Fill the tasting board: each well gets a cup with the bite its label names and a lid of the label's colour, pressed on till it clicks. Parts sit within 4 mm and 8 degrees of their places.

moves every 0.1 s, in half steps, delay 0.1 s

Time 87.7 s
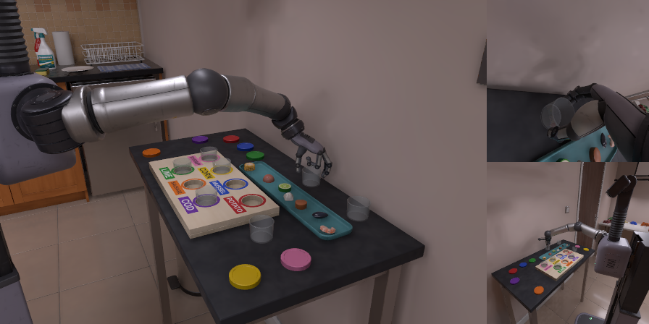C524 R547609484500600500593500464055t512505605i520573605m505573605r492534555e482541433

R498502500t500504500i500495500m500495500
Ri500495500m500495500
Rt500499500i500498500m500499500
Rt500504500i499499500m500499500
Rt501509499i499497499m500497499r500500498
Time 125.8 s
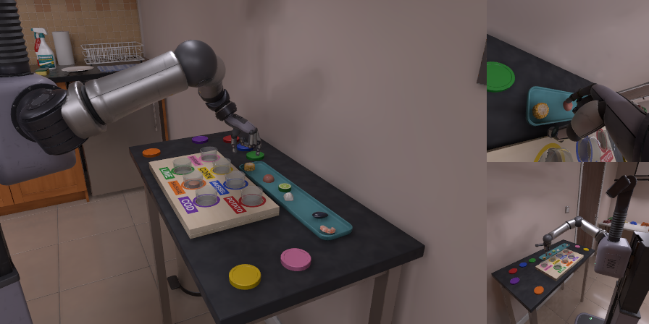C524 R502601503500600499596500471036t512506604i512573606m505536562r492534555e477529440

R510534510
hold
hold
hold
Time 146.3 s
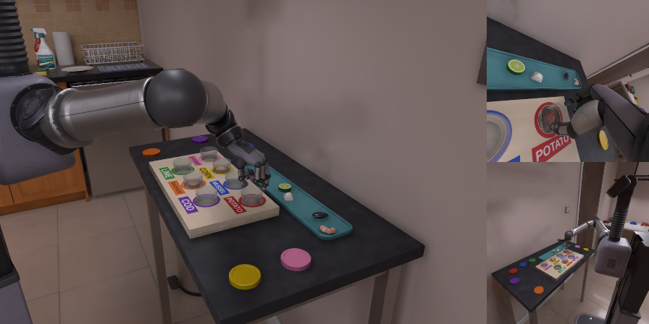C524 R507601450500600500589500454025t513513604i513565606m505537562r492534555e476534389

R581500599500530500500
R584506602500530500500
R579518597502530498500
R561534578502526498500
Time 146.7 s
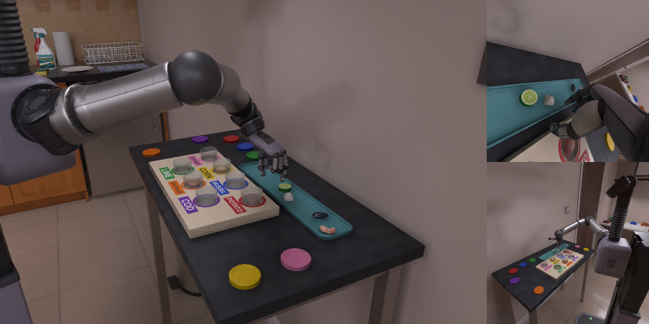C524 R518601463499600499581500442027t513512604i513567606m505537562r492534555e480530409

R541546556502522498500
R522544531
R509532515
R503516504
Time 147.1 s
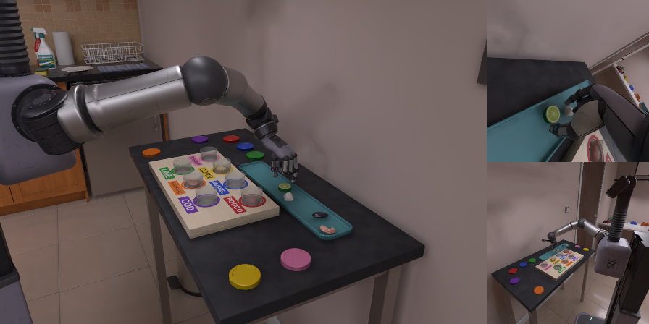C524 R527608474500600500573500431027t513511604i513567606m505537562r492534555e482534425

hold
hold
hold
hold
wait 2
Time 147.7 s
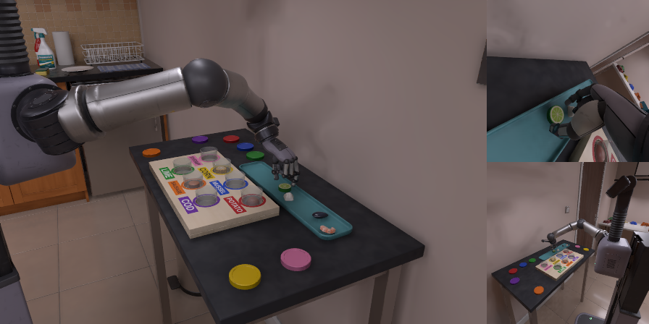C524 R527610474500600500572500431027t513511604i513567606m505537562r492534555e482536427

R498500500
R498506500
R498510500
R498512500
R498512500
R498514500
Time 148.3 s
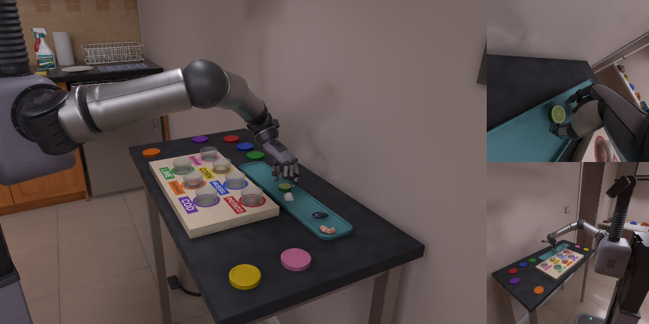C524 R528612474500600500573500431027t513511604i513567606m505537562r492534555e482536427

R498514500
R498512500
hold
hold
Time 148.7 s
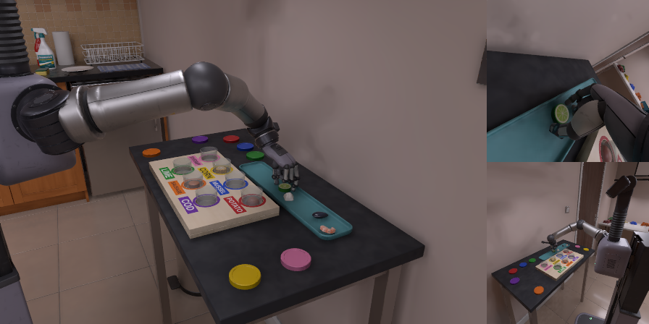C524 R528614474500600500572500431027t513511604i513567606m505537562r492534555e482537428

hold
Rt500506500i500495500
hold
Ri500495500
Rt500504500i500494500
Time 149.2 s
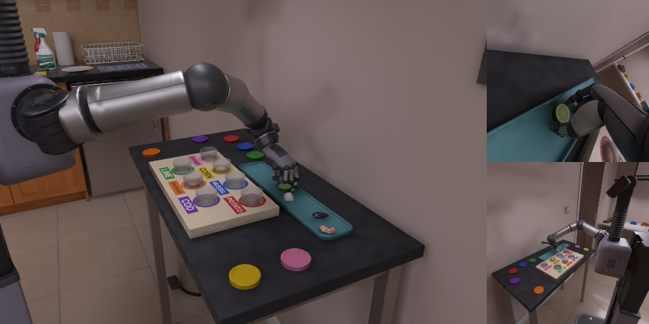C524 R528614474500600500572500431022t513515605i513564606m505537562r492534555e482538428

Rt500504500i500494500
Rt499500500i500498500
R498498500t500504499i501495499m500500499r500500499
Rm500500498r500500498
Rt501506499i501494499m500500497
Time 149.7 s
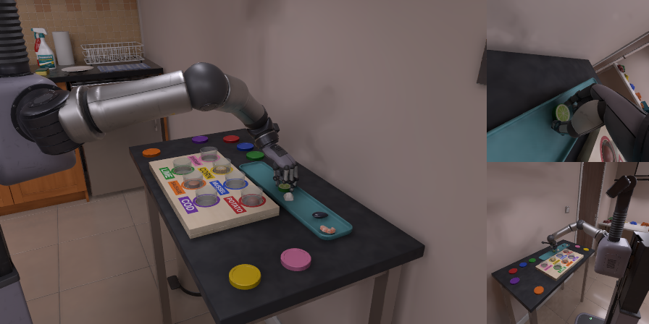C524 R528614474500600500572500431019t513517605i512562606m505537562r492534555e482538428

Rm500500497r500500498
Rr500500498
Rm500500498
hold
Rr500501499
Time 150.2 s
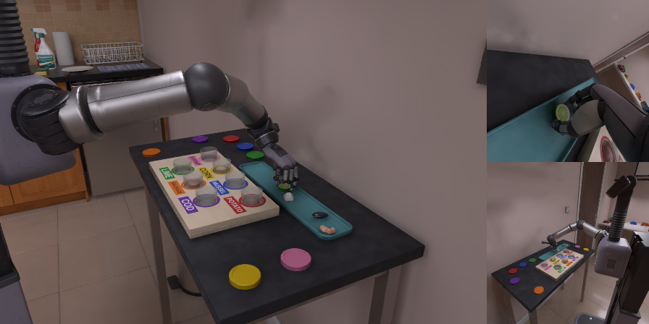C524 R528614474500600500572500431018t513518604i513561606m505537558r492534552e482538428

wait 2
R496472501500496500500
R488448502500488500500
R461424511500476500500
R429416521500466500500
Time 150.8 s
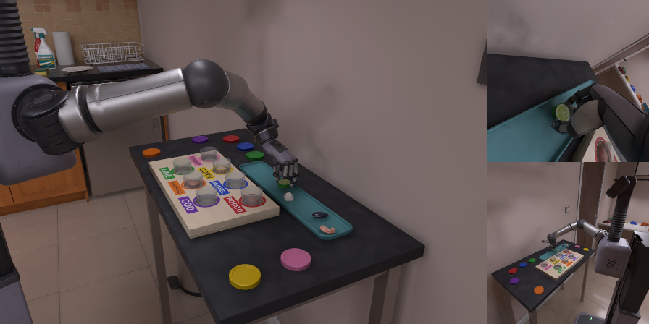C524 R527610474500600500575500434018t513518604i513561606m505537557r492535551e482536427

R398428531500458500500
R375450537500454500500
R363472540500454500500
R359488540500454500500
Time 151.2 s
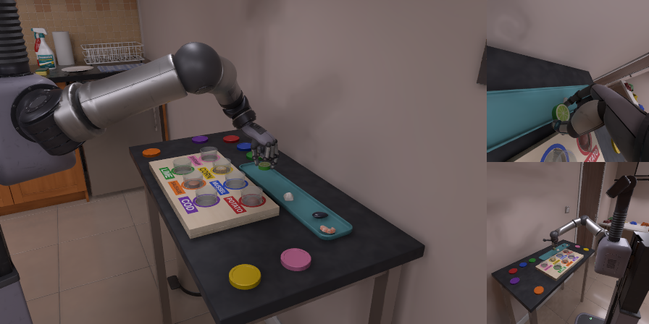C524 R512600479500600500588500452018t513518604i513561606m505537557r492535551e480528421

R357494541500454500500
R355498541500452500500e491482526
R355498543500452500500e488484537
R355500541498452500500e487486549
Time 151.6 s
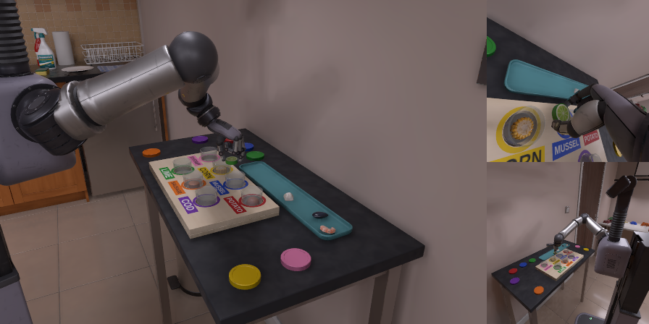C524 R489599486501600500597499476018t513518604i513561606m505537557r492535551e478523423

R355500543500452502500
R359500542500454502500
R375500537500460502500
R398502529500468500500
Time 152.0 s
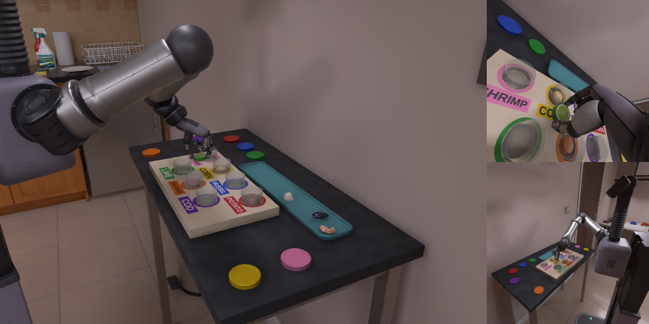C524 R467599492501600500600499502018t513518604i513561606m505537557r492535551e476521431

R434508518500478500500
R465512509
R486510503
hold
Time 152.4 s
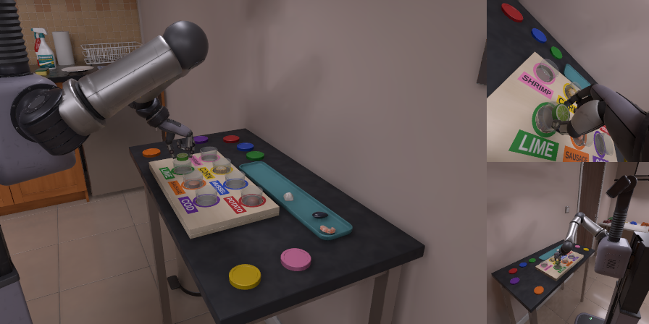C524 R456600495501600501599499514018t513518604i513561606m505537557r492535551e473520439

R498502500
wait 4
R498500500
R498502500
hold
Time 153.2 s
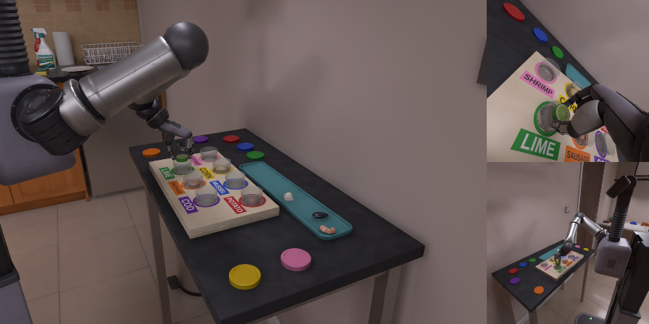C524 R456601495500600501599500514018t513518604i513561606m505537557r492535551e473520440

R498502500
hold
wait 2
Rt501502500i500497500
Rt500499500i500499500
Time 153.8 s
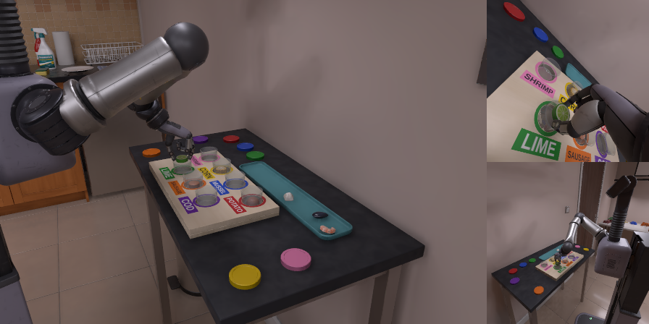C524 R456601495500600501599500514018t513518604i513561606m505537557r492535551e473520440

Rt500498500i500502500
Rt500497500i500503500
Rt500497500i500504500
Ri500504500m500500501r500500501
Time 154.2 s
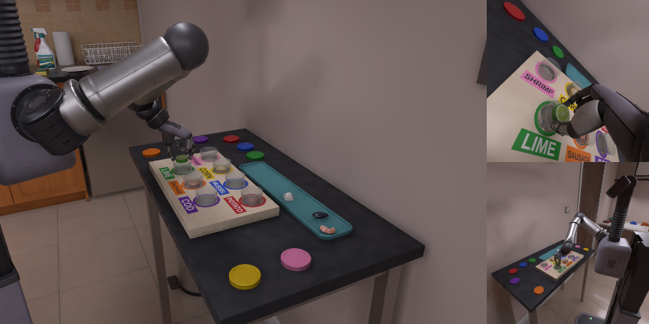C524 R456601495500600501599500514021t513516604i513563606m505537557r492535551e473520440

Ri500502500m500500503r500499502
Rm500500504r500499503
Rr500500503
Rm500500502r500500502
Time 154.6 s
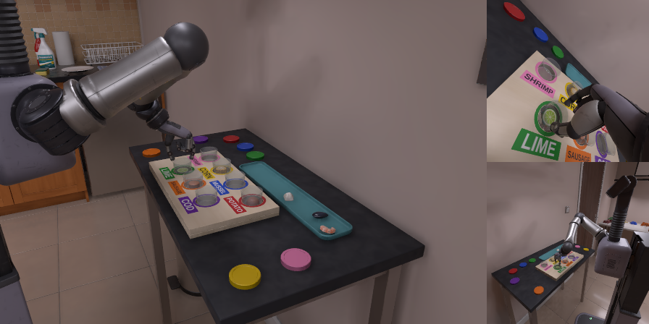C524 R456601495500600501599500514025t513514604i513566606m505536560r492534553e473520440

hold
Rr500500501
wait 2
R511492492500508500500t500505500i500494500
R525484483500516500500
R551482466500528500500i500494500
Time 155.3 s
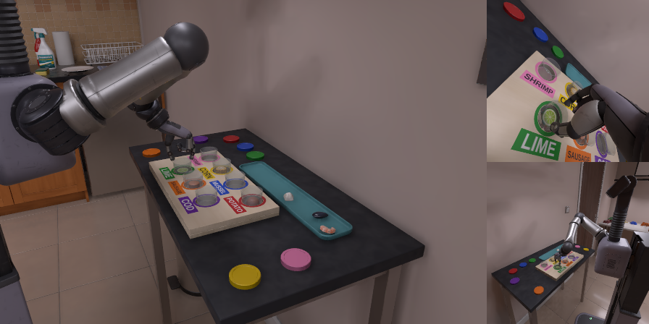C524 R457601495500600501599500513023t513514605i513564606m505536562r492534555e473520440

R571486452498538500500i500496499
R585492444500544500500t500506499i501492498m500500499r500500499e522510431
R590496439500546500500t500501500i500498500m500500501r499500500
R594498436500548500500t500504499i500496499m500500499r500500499
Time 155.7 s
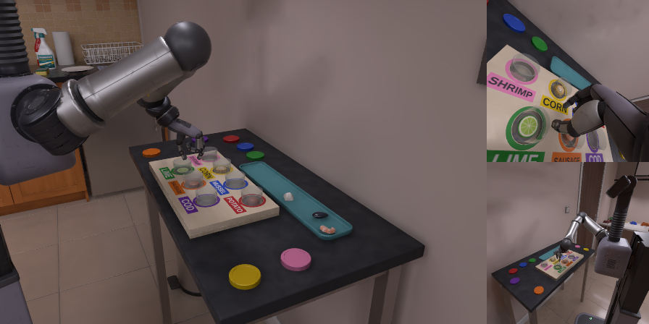C524 R466599489500600500600500495015t513519604i513557605m506536562r492534555e475520431

R594498436498548500500t499499501i499504501m500500501r500500501
R594498436498548500500t499499500
R592500436498548500500
R594500436500548498500
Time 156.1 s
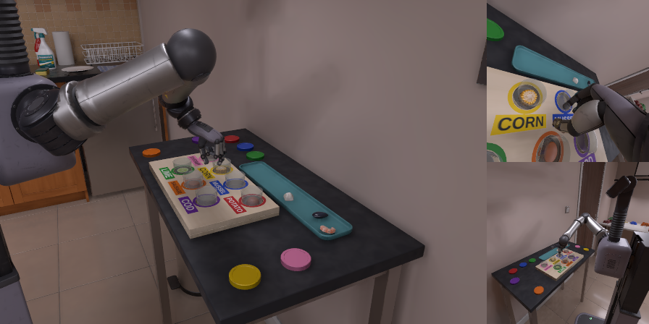C524 R482599479500600500595500470014t513520605i513558605m506536562r492534556e478522420

R594500436500548498500
R594498436500546498500
R594498436500546500500e505522460
R594498436500548500500e506524464
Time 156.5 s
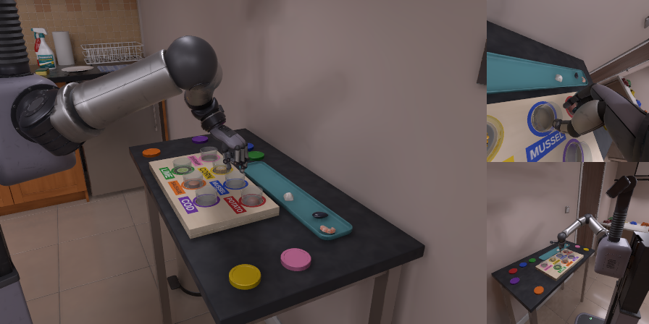C524 R495599470500600500586500449015t512520604i513559606m506536562r492534556e479525412

R594500436500548500500
R592500436500548498500
R592498436498548498500
R592498436498548498500
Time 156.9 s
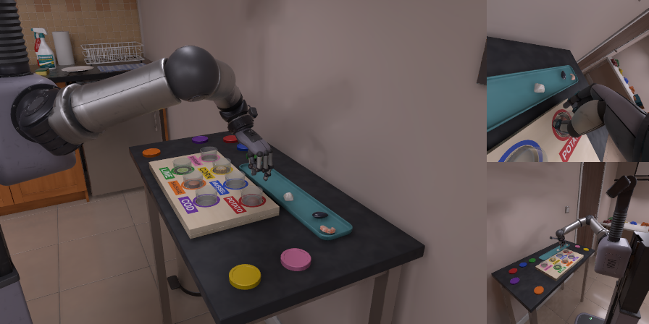C524 R512599458499600501567501426015t512520604i513559606m506536562r492534556e479528407

R594498436500548500500
R594500438500546500500
R594504438500546498500
R590516439500546498500
